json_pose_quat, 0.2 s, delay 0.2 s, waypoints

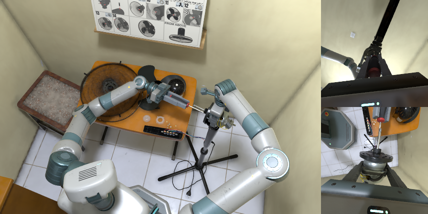R 640 -181 984, 0 -2 -100, 100 -2 0, 81. L 640 -13 954, 2 -100 2, 86 0 -51, 30. Base. Camera 37 -263 2259, 36 24 -90, 50 -87 -3
{"right": {"position": [0.640, -0.181, 0.984], "rotation": [0.006, 0.713, 0.701, -0.007], "gripper": 0.081}, "left": {"position": [0.640, -0.013, 0.954], "rotation": [0.360, 0.343, 0.610, -0.617], "gripper": 0.030}, "base": [0.000, 0.000, 0.000]}

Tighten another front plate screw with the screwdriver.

{"right": {"position": [0.640, -0.180, 0.984], "rotation": [0.009, 0.713, 0.701, -0.009], "gripper": 0.071}, "left": {"position": [0.640, -0.017, 0.953], "rotation": [0.628, 0.608, 0.345, -0.343], "gripper": 0.020}}
